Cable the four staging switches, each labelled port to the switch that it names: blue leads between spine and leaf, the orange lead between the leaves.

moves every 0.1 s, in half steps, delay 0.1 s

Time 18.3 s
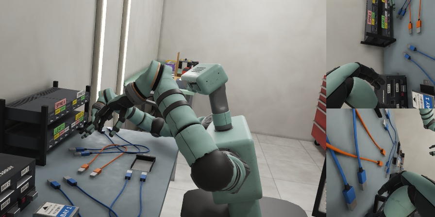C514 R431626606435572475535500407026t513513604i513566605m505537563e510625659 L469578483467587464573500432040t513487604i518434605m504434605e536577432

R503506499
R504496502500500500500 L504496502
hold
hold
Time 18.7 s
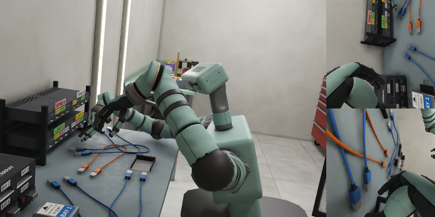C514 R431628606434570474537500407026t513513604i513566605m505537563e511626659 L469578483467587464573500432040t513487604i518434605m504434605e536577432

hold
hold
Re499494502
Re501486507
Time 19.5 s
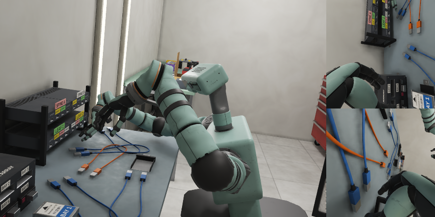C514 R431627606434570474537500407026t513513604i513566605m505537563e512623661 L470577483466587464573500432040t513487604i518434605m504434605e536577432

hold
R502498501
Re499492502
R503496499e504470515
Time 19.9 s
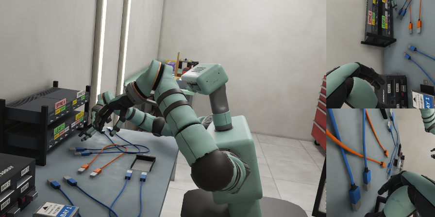C514 R431628607434570473537500407026t513513604i513566605m505537563e512623661 L470577483466587464573500432040t513487604i518434605m504434605e536577432

Re507452523
R504496502e507446523
Re507446518
Re505446513
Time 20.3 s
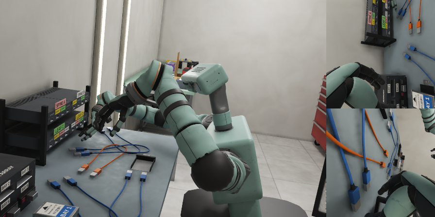C514 R431627606434570474537500407026t513513604i513566605m505537563e513614666 L470577483466587464573500432040t513487604i518434605m504434605e536577432

Re504446506
Re500456500
R504498502
hold
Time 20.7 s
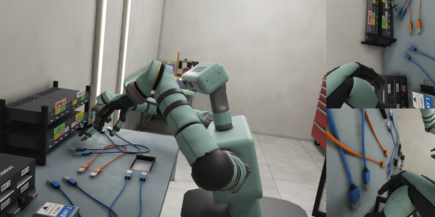C514 R431627607434570474537500407026t513513604i513566605m505537563e515602669 L470577483466587464573500432040t513487604i518434605m504434605e536577432

R502498501
hold
hold
R502514496t500505500i500496500
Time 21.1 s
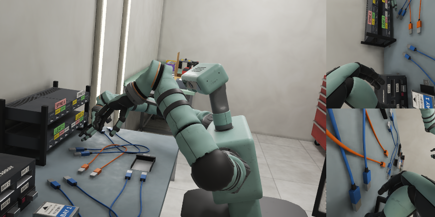C514 R431627607434570474537500407026t513513604i513566605m505537563e515602669 L469578483467587464573500432040t513487604i518434605m504434605e536577432

R502532494500502500500e495514496
R502538494i500496500e496514498
R502538496501502498500t500504500i500496500
R503532499t500503500
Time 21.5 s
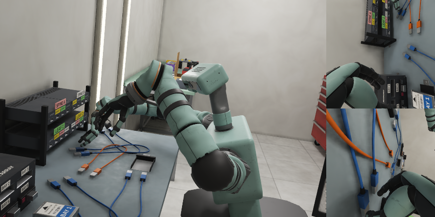C514 R431635606434570474536500407020t513517604i513562605m505537563e515604669 L470578483467587464573500432040t513487604i518434605m504434605e536577432

R503522499t500503500i500497500
R504510500t500503500i500497500
Rt500503500
Rt500504500i500497500
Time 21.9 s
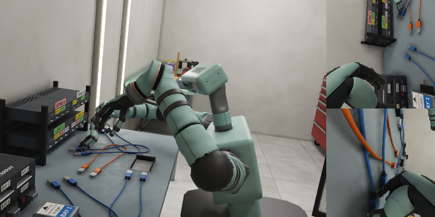C514 R431639605434571475536500407015t513520604i513558605m505537563e515607669 L470577483466587464573500432040t513487604i518434605m504434605e536577432

Ri500497500
Rt499504500i499497500
Ri499497500
Rt500503500i500497500
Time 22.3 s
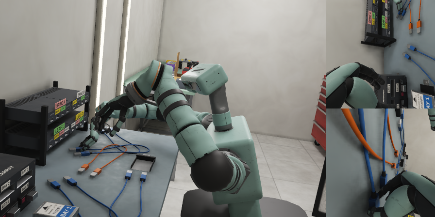C514 R431639605434571475536500407009t513524604i513555605m505537563e515607669 L470578483467587464573500432040t513487604i518434605m504434605e536577432

Rt500504500i500496500
Rt500502500i500499500
Rt501507498i501493498m500500498
Rt501513496i502487496m500500497
Rt502515495i503485495
Rt502516495i503485495m500500497
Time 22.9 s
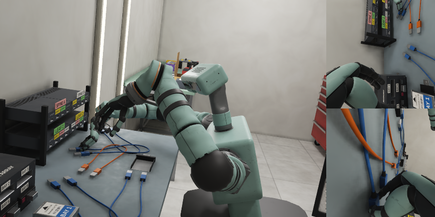C514 R431639605434571475536500407006t513526604i513553605m505537561e515607669 L470578483467587464573500432040t513487604i518434605m504434605e536577432

R503498499m500500497
R503490499500502500500i502485495
R502468501500506500500m500500497
R504446502500514500500
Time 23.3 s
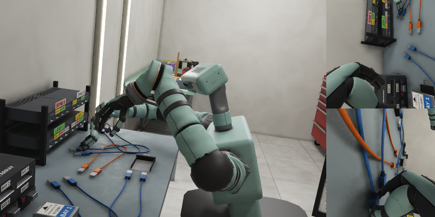C514 R431638605434571475535500406005t513527604i514553605m505537558e515606669 L470578483467587464573500432040t513487604i518434605m504434605e536577432

R509434504500524500500
R515432511499530502500m500500498
R525440524499532502500e535446524
R533456539500532500500e546448529
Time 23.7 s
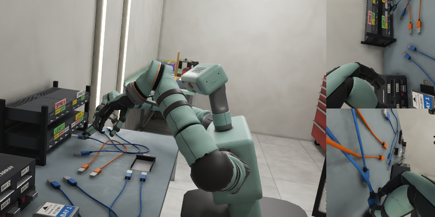C514 R433624608430570488516500401006t513527604i514553605m506537555e519598672 L470578483467587464573500432040t513487604i518434605m504434605e536577432

R538476549498532499500m500501498
R527496553498532499500
R502510546500528500500
R479518534501520498500
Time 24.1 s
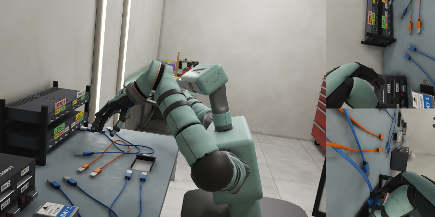C514 R438621619429570505492499400006t513527604i514553605m506538553e530588679 L470577483466587464573500432040t513487604i518434605m504434605e536577432

R468516519501510498500
R472512510
R488504503
R500498500
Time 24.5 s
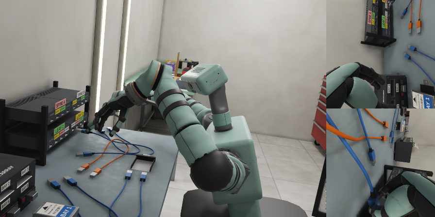C514 R432625623430571510485500401006t513527604i514553605m506538553e528590678 L469578483467587464573500432040t513487604i518434605m504434605e535577432

hold
hold
hold
R497498503
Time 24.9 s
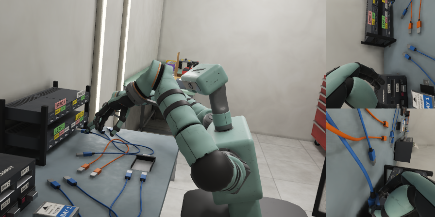C514 R432625623430571510485500401006t513527604i514553605m506538553e528590678 L470577483466587464573500432040t513487604i518434605m504434605e536577432

R491498505
R489496504
R489494504
R486494503
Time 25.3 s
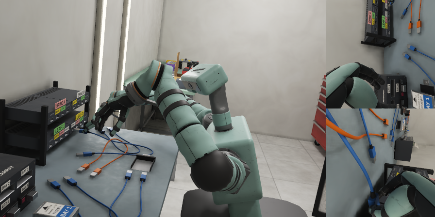C514 R430625624430571510485500401006t513527604i514553605m506538553e527591677 L470578483467587464573500432040t513487604i518434605m504434605e536577432

R484494502t503515495
R481494503
R481494503
hold
